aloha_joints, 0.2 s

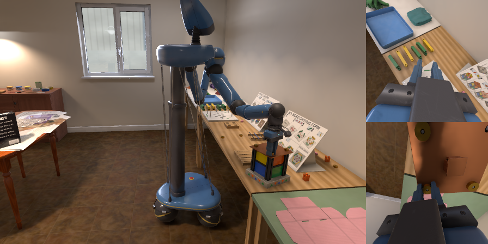R joints 90 54 54 0 -108 169, 83 -844 993, 0 -1 -100, 98 20 0, 22. L joints 30 20 142 0 -112 0, 481 447 1155, 66 38 -65, 50 -87 0, 26. Torso joints 675. Base. Camera -757 -1711 1523, 35 88 -31, 93 -37 1
[0.525, 0.348, 2.473, 0.003, -1.956, 0.000, 0.28, 1.565, 0.935, 0.950, -0.002, -1.880, 2.949, 0.24, 0.675, 0.000, 0.000, 0.000]

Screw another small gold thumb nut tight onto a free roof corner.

[0.526, 0.348, 2.473, 0.003, -1.955, 0.000, 0.28, 1.565, 0.937, 0.950, -0.002, -1.881, 2.950, 0.40, 0.675, 0.000, 0.000, 0.000]
